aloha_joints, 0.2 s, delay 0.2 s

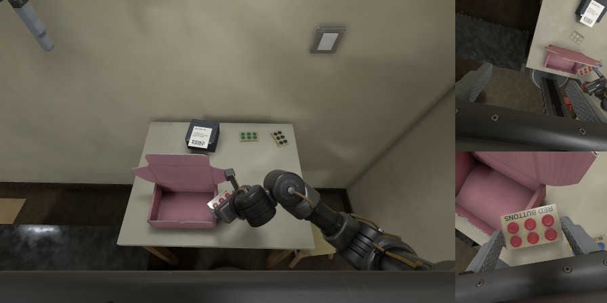R joints 20 12 -51 112 -71 -72 88, 380 10 114, 37 36 -86, 66 -75 -3, 85. L joints 146 36 -137 94 -81 41 133, 504 383 566, 0 0 -100, 0 -100 0, 110. Torso joints 904. Base. Head 0 56. Camera 121 -1 788, 56 0 -83, 0 -100 0
[2.543, 0.630, -2.387, 1.635, -1.410, 0.723, 2.314, 1.00, 0.349, 0.207, -0.898, 1.957, -1.235, -1.252, 1.543, 0.77, 0.904, 0.000, 0.000, 0.000, 0.000, 0.980]

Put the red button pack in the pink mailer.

[2.542, 0.629, -2.387, 1.634, -1.410, 0.723, 2.315, 1.00, 0.443, -0.029, -1.132, 1.696, -0.934, -1.485, 1.669, 0.75, 0.905, 0.000, 0.000, 0.000, 0.000, 0.979]
